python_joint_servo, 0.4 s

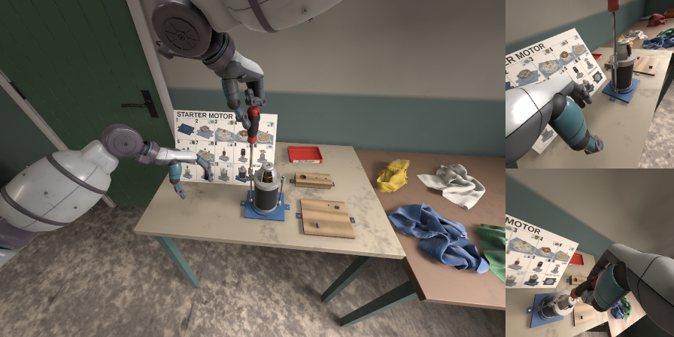R joints 154 10 -116 105 93 -93 112, 648 52 372, -7 -21 -98, 85 -53 5, 11, tips 23 37 152, 25 82 155, 9 55 79. L joints 49 56 -22 116 80 -70 5, 617 244 126, -18 -25 -95, -81 58 0, 84, tips 22 -6 153, 34 -110 155, 9 -110 154. Torso joints 466. Base. Camera 205 8 610, 73 7 -68, 9 -100 0
right.servo_j([2.688, 0.166, -2.022, 1.826, 1.632, -1.626, 1.958])
right.gripper.move(0.011)
right.move_thumb(0.023, 0.037, 0.152)
right.move_index(0.025, 0.082, 0.155)
right.move_middle(0.009, 0.055, 0.079)
left.servo_j([0.854, 0.982, -0.387, 2.016, 1.393, -1.224, 0.092])
left.gripper.move(0.084)
left.move_thumb(0.022, -0.006, 0.153)
left.move_index(0.034, -0.110, 0.155)
left.move_middle(0.009, -0.110, 0.154)
torso.move(0.466)
base.move(0.000, 0.000, 0.000)

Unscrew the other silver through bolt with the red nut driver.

right.servo_j([2.652, 0.448, -1.968, 2.066, 1.298, -1.137, 1.255])
right.gripper.move(0.000)
right.move_thumb(0.029, 0.078, 0.134)
right.move_index(0.031, 0.040, 0.135)
left.servo_j([0.857, 0.981, -0.389, 2.014, 1.391, -1.227, 0.092])
left.gripper.move(0.085)
left.move_thumb(0.022, -0.005, 0.153)
left.move_middle(0.009, -0.111, 0.154)
